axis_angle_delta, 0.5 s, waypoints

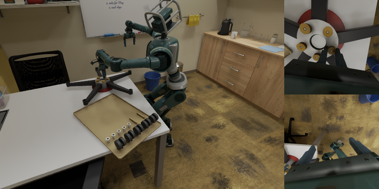R 368 -401 232, 1 0 -100, -70 -72 -1, 110. L 534 66 84, 0 0 -100, 8 -100 0, 24. Base. Camera 84 1297 733, 8 -83 -56, -100 -9 -1

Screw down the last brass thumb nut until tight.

right position: 0.0 0.1 -0.1
left position: 0.3 -0.1 0.0; rotation: 0.00 0.00 -1.00 69.8; gripper: 0.6
base: 0.0 0.0 0.0
